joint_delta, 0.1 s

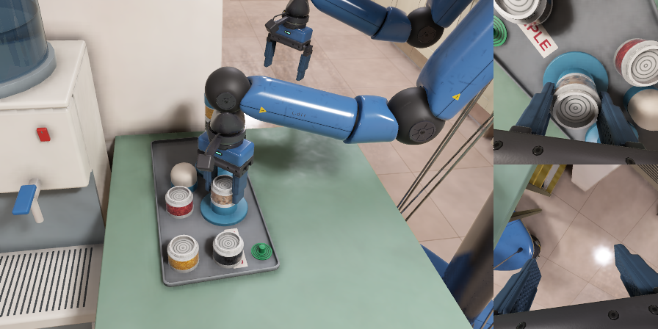R joints -13 16 94 2 -105 117, 534 -105 108, 7 5 -100, 97 -24 6, 94. L joints 19 16 85 0 -101 -120, 512 364 59, 0 0 -100, 98 -19 0, 54. Torso joints 730. Base. Camera 285 931 625, 24 -74 -63, -93 -35 6

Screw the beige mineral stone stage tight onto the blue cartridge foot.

R500499500500501500500 L500499500500502498517 B500500500
